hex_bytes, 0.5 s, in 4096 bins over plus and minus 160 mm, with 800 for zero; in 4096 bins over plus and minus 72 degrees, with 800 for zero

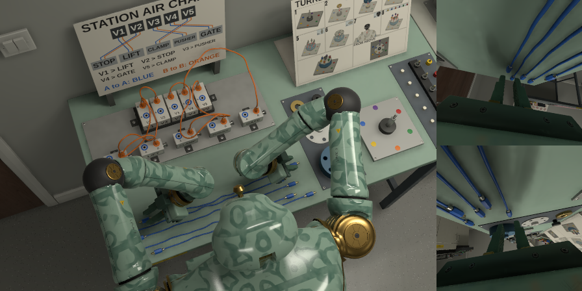R 265 1414 553, 67 69 28, -39 0 92, 22. L -152 1419 385, -68 68 -27, 37 0 -93, 19. Base. Camera 1461, 3 92 39, 100 -3 0

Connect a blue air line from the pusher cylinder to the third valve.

800800800800800800CDB85F7D28F3800800800D4B800800800
